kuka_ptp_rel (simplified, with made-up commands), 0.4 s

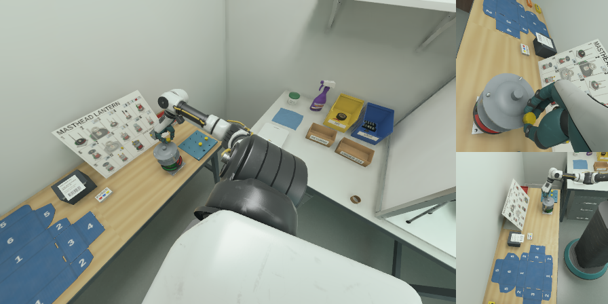R joints 19 44 85 70 -80 -46, 478 -430 972, -1 -1 -100, 71 70 -1, 12, tips 12 34 123, 24 62 125, 5 61 124, -10 40 63, -21 39 57. Torso joints 460. Base. Head -69 54. Camera 19 -76 1553, 21 -54 -81, -93 -37 0

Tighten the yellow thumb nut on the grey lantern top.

PTP_REL {A1 -8.88, A2 -4.76, A3 12.52, A4 -30.53, A5 7.35, A6 46.76}
GRIP(0.0)
SET_thumb({thumb_x 0.5, thumb_y -1.2, thumb_z 0.8})
SET_index({index_x -0.1, index_y 0.9, index_z 0.2})
SET_middle({middle_x 0.3, middle_y 0.2, middle_z 0.7})
SET_ring({ring_x 0.1, ring_y -0.1, ring_z -3.3})
SET_little({little_x 0.0, little_y 1.1, little_z -2.5})
